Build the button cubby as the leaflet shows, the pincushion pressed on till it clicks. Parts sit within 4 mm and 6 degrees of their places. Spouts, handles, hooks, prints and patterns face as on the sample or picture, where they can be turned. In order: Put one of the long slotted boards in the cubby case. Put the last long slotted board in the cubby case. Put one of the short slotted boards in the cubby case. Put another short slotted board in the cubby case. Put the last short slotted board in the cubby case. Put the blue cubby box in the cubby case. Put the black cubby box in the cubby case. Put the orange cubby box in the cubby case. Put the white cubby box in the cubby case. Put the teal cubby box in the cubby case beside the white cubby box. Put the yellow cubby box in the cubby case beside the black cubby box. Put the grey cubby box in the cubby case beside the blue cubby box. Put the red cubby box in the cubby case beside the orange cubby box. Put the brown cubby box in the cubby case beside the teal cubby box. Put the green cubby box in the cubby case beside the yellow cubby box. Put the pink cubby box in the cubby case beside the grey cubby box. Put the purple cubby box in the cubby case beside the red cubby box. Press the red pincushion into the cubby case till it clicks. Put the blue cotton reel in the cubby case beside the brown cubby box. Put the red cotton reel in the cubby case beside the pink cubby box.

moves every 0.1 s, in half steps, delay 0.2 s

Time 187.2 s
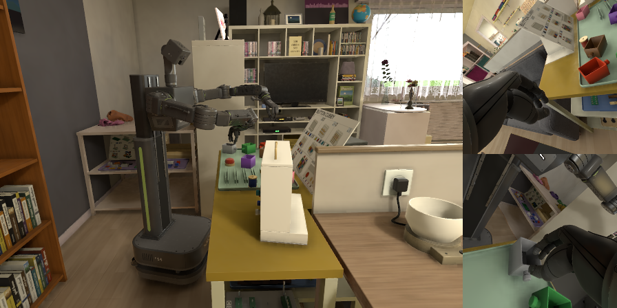C515 R499582619487597518445478580017t513525605i520555605m505555606r492534555l482533550e469537539 L559558672508599489441514580006t512469604i520452605m505451605r492466555l482467550e483521740

hold
hold
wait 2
R497498496
R497500494
hold
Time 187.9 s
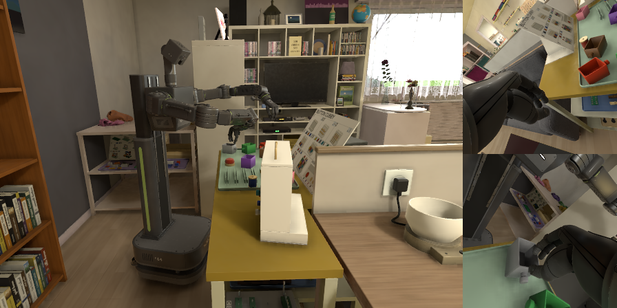C515 R499582620487597518444477580017t513525605i520555605m505555606r492534555l482533550e470536541 L559558671508599489441514580006t512469604i520452605m505451605r492466555l482467550e483521740

R497500496
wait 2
R498504499
R500512500
R500522500
R500528500501502498500
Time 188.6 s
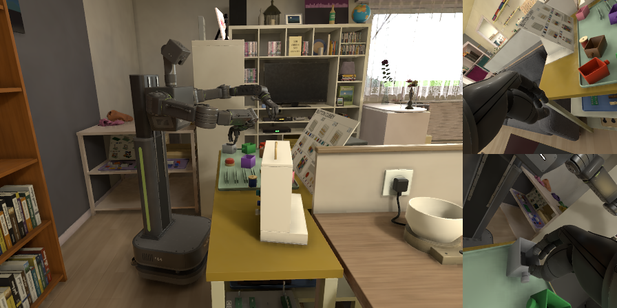C515 R499582620487597518444477580017t513525605i520555605m505555606r492534555l482533550e470536541 L559558671508599489441514580006t512469604i520452605m505451605r492466555l482467550e483521740

R498526499
R499520497
hold
R498504499
hold
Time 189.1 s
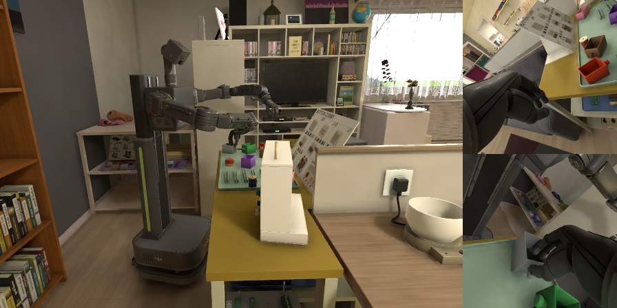C515 R499588620487597519444477580017t513525605i520555605m505555606r492534555l482533550e470540542 L559558671508599489441514580006t512469604i520452605m505451605r492466555l482467550e483521740

Rt500503500i500497500m500497500
Rt500505500i500495500m500494500
Rt500505500
Rt500505500i500495500m500494500
Rt500505500i500495500m500494500
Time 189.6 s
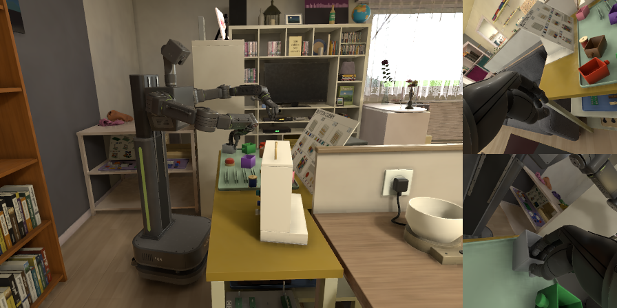C515 R499588620487597519444477580009t513528605i520551605m505550606r492534555l482533550e470540542 L559558671508599489441514580006t512469604i520452605m505451605r492466555l482467550e483521740

Rt500503500i500495500m500498499
Rt500500499i500494500
Rt500504499i499498500m500496499
Rt501509497i499498498m500494498r500500499l500500499
Rt501514496i498497498m499492497r500500497l501500498
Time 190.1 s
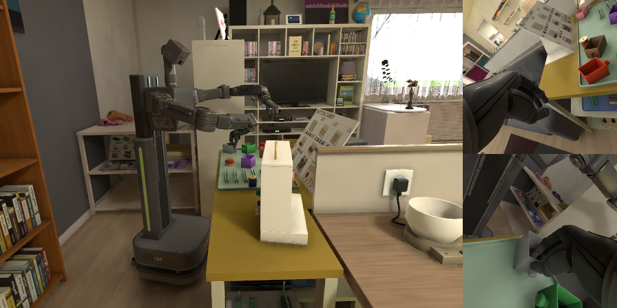C515 R499588620488597519444478580003t513530604i520544606m505548606r492534555l482533550e470540542 L559558671508599489441514580006t512469604i520452605m505451605r492466555l482467550e483521740

Rt501514495i499496498m499492496
Ri499494498l501501498
R496496498i499493497r500500498l501500498
R496490498r500500498
R494478494r500500498l500500498
